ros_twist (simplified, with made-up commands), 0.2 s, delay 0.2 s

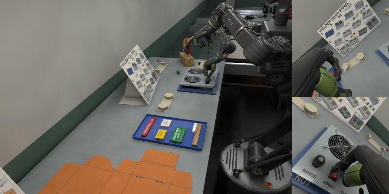R 379 10 80, 2 0 -100, 100 4 2, 0, tips 14 45 122, 25 50 126, 5 54 126, -10 41 60, -21 40 55. L 403 267 329, -1 -1 -100, -100 1 1, 61, tips 14 -6 125, 19 -31 88, 4 -132 119, -9 -33 67, -19 -34 62. Base. Camera 239 1443 690, 34 -81 -47, -93 -35 -7

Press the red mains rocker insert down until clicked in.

right_twist: {linear: {x: 0.000, y: 0.001, z: -0.005}, angular: {x: 0.00, y: 0.00, z: 0.00}}
right_gripper: {position: 0.000}
right_thumb: {thumb_x: 0.000, thumb_y: 0.000, thumb_z: 0.000}
right_index: {index_x: 0.000, index_y: 0.000, index_z: 0.000}
right_middle: {middle_x: 0.000, middle_y: 0.000, middle_z: 0.000}
right_ring: {ring_x: 0.000, ring_y: 0.000, ring_z: 0.000}
right_little: {little_x: 0.000, little_y: 0.000, little_z: 0.000}
left_twist: {linear: {x: 0.000, y: 0.000, z: 0.000}, angular: {x: 0.00, y: 0.00, z: 0.00}}
left_gripper: {position: 0.061}
left_thumb: {thumb_x: 0.000, thumb_y: 0.000, thumb_z: 0.000}
left_index: {index_x: 0.000, index_y: 0.000, index_z: 0.000}
left_middle: {middle_x: 0.000, middle_y: 0.000, middle_z: 0.000}
left_ring: {ring_x: 0.000, ring_y: 0.000, ring_z: 0.000}
left_little: {little_x: 0.000, little_y: 0.000, little_z: 0.000}
cmd_vel: {linear: {x: 0.000, y: 0.000}, angular: {z: 0.00}}
